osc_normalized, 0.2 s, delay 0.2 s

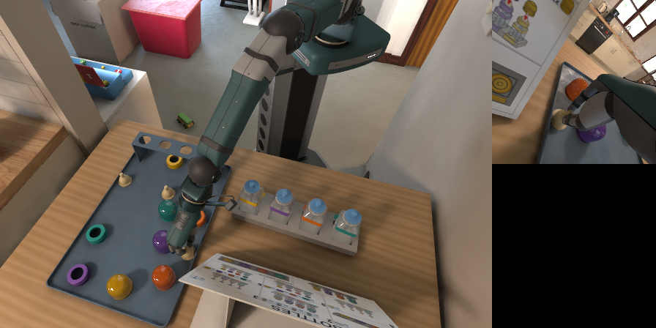R 441 -648 46, 2 -3 -100, 49 -87 3, 0, tips 15 36 125, 16 59 126, 7 44 74. Base. Camera 773 -640 812, -54 26 -80, 42 91 2

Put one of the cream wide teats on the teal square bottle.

[0.001, -0.002, 0.091, 0.000, 0.000, 0.000, 1.00, 0.000, 0.019, -0.008, 0.000, -0.020, -0.013, 0.000, 0.000, 0.000, 0.000, 0.000, 0.000]
